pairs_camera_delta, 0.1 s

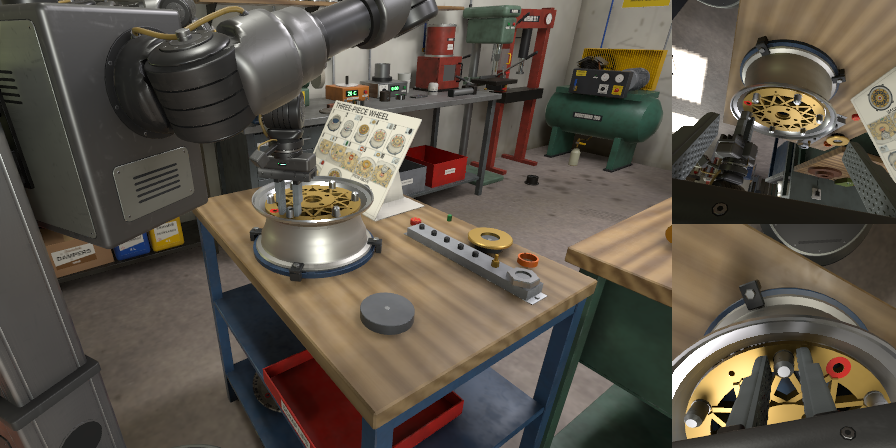R -99 -32 861, 1 90 43, -96 -12 26, 24. L -267 -305 1043, 44 89 -9, 72 -30 62, 110. Base. Camera 477, -1 -90 -43

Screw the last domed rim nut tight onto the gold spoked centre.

R: position x=+0 y=+0 z=+0 grip=-24 | L: position x=+0 y=+0 z=+0 | base forward=+0 left=+0 turn_left=+0.0
